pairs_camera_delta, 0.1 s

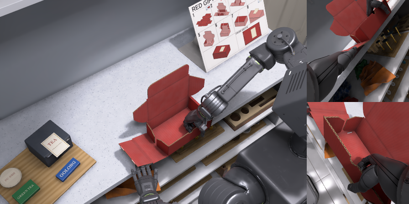R 160 113 1372, 21 72 67, -79 -28 55, 42, tips 13 8 105, 18 61 104, 4 65 103, -11 65 102, -23 67 92. L -18 301 1263, -8 35 93, 20 92 -33, 23, tips 47 -87 62, 22 -118 84, 4 -128 87, -15 -122 82, -33 -103 71. Base. Camera 2021, 1 -61 -79

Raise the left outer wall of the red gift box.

R: position x=+2 y=+3 z=+6 rotation rx=-0.4 ry=+0.5 rz=-0.4 grip=+7 thumb thumb_x=+0 thumb_y=+0 thumb_z=+0 index index_x=+0 index_y=+10 index_z=+2 middle middle_x=+0 middle_y=+5 middle_z=+2 ring ring_x=+0 ring_y=+0 ring_z=+0 little little_x=+0 little_y=+0 little_z=+0 | L: position x=+0 y=-42 z=-18 rotation rx=+0.2 ry=+6.1 rz=+7.7 grip=+1 index index_x=+0 index_y=-2 index_z=-3 middle middle_x=+0 middle_y=-1 middle_z=-1 ring ring_x=+0 ring_y=+0 ring_z=+0 little little_x=-1 little_y=+1 little_z=+1 | base forward=+0 left=+0 turn_left=+0.0
